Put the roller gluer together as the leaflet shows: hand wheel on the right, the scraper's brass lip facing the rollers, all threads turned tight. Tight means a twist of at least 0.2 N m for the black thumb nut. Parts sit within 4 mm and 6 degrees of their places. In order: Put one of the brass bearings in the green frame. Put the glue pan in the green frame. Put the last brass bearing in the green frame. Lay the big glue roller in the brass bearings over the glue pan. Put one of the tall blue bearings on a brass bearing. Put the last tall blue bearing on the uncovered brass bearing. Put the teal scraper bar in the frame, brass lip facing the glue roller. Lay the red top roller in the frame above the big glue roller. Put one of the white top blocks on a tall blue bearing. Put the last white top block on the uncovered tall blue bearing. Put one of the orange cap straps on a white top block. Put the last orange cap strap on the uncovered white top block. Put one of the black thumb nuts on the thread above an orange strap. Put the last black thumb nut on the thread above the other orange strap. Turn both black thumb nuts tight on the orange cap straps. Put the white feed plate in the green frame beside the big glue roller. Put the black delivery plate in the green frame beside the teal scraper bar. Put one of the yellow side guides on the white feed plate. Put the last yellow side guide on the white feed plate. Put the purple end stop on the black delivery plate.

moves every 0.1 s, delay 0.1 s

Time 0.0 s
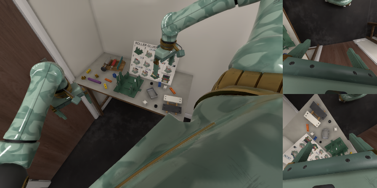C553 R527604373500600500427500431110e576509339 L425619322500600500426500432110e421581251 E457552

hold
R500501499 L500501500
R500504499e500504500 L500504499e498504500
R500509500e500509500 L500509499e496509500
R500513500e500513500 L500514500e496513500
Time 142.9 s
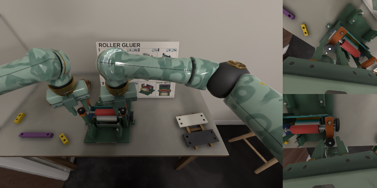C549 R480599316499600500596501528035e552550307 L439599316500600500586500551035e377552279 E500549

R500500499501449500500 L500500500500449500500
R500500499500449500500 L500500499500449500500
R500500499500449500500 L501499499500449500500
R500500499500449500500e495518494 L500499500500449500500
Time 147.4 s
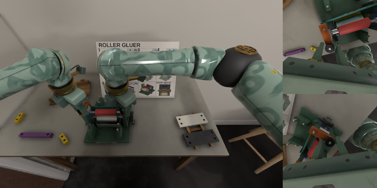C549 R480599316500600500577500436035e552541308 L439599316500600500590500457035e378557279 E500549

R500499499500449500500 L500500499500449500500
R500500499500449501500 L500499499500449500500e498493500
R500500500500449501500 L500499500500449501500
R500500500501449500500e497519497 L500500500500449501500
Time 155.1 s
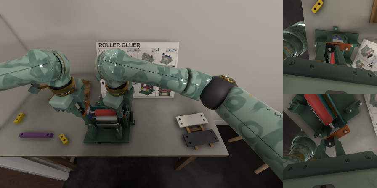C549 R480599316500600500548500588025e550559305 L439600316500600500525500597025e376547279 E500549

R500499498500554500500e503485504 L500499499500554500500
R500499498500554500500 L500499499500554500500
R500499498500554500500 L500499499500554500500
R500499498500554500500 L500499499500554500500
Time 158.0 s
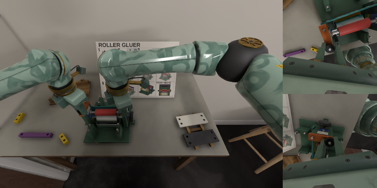C549 R480599315499600500541501409024e552537308 L439599316500600501586500448025e378557278 E500549

R500499499500536500500
R500499499500527500500
R500499499500511500500
hold
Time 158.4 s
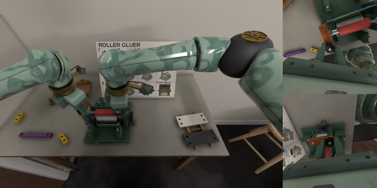C549 R480599315499600501509501400025e552534307 L439599316500600501586500448025e378557278 E500549

hold
R500499499500502499510 L499499498499501500510
hold
hold
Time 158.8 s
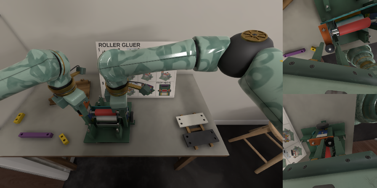C549 R480599316500600500508500400035e551534308 L439599316500600500585500448035e378557279 E500549

hold
R500494499500500501500 L501493500
R499483499500499501500 L501483500501499500500
R503479500500498500500 L499478500501489500500
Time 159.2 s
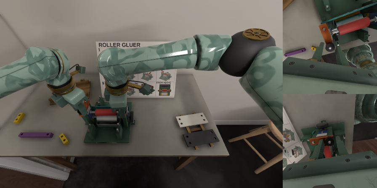C549 R480597315499600500507500400035e552533307 L439597316500600500585500448035e378556279 E500549

R511484501 L495482499500472500500
R524494502e525500501 L492488499500460500500
R540503503500499500500 L489494499500456500500
R552510504500499500504 L488497499500456500500
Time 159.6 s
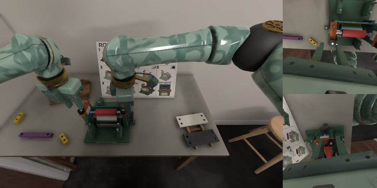C549 R488592316499600501509501400035e558529308 L436590316500600501600500491035e376549278 E500549

R557515505499499500500 L487499499500456500500
R558518505499498500515 L488501499500456500500
R558520505500498499500 L488502499500455500500
R557521505500498499515 L488502500500455500500
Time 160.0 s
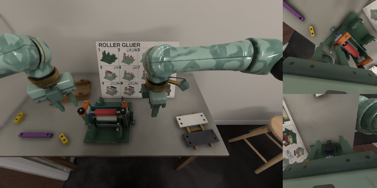C549 R512599318498600500511501401054e581534305 L431591316500600501583499556035e372545274 E500549

R557521505 L489502499500455500500
R557521505500499499505 L490502499500456500500
R556522505500498499500 L490502499499456500500
R554524505 L489502499500455500500
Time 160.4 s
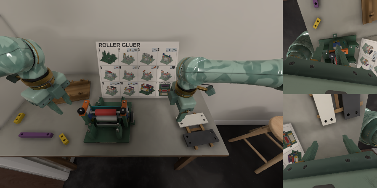C549 R538608321499600500514501401074e602541295 L426592316501600501529499596035e370542270 E500549

R551525504500499500500 L489503499500455500500
R541523503 L490503499500456500500
R526520502501499499500 L490503499500456500500
R514515501 L489504499500455500500
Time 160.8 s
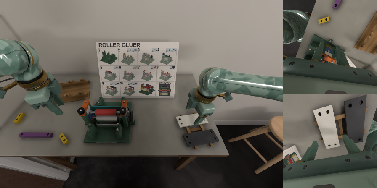C549 R558619323499600500515501401074e615548283 L421593315500600501462499592035e368540267 E500549

L489503500500456500500
L490503499500456500500
L490504499500455500500
L490504499500455500500
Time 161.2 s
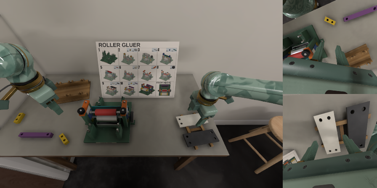C549 R560622323499600501516501401074e616550281 L417595315500600501412500547035e366540263 E500549

R500500500 L490504499500456500500
L490505499500456500500
L490506500500455500500
L489507500500455500500
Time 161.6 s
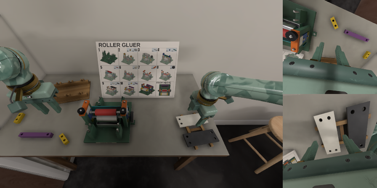C549 R560622323500600501516501401074e616550281 L412597315500600501402500481035e365539261 E500549

L490508499500456500500
L492510498500456500500
L493512499500457500500
L496510500500467500500
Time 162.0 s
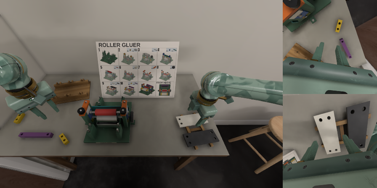C549 R560622323500600501516501401074e616550281 L408602315500600500436500423035e364540258 E500549

L498504500500484500500
L500500499
hold
hold
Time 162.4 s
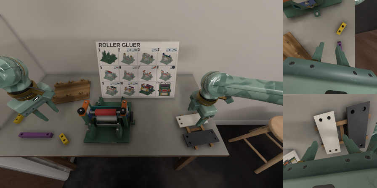C549 R560622323500600501516501401074e616550281 L407604315500600500455500411035e364540258 E500549

hold
hold
L501500500
hold
L500500500
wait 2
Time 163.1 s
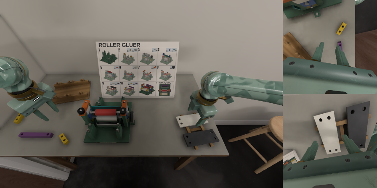C549 R560622323500600501516501401074e616550281 L407604315500600500454500411035e364540258 E500549

R500506500
R500512500
R500515500
R499514500
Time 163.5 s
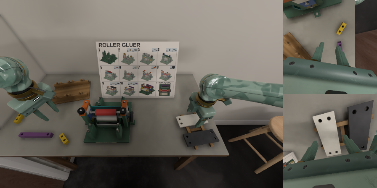C549 R560626323500600501516501401074e616551281 L407604315500600500454500411035e364540258 E500549

R500510500
R500506500
R500503499
R500502499
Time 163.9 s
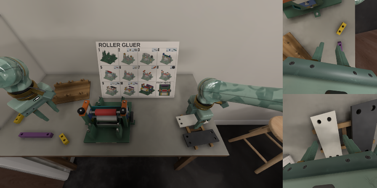C549 R560630323500600501516501401074e615554281 L407604315500600500454500411035e364540258 E500549

hold
hold
R500499500500500500460
R500499500500500500460
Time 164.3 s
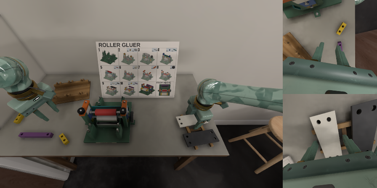C549 R560630323500600501516501401074e615554281 L407604315500600500454500411035e364540258 E500549

R500499500500500500460
R500499500500500500490
R500499500500500500490
R500500499500500500490
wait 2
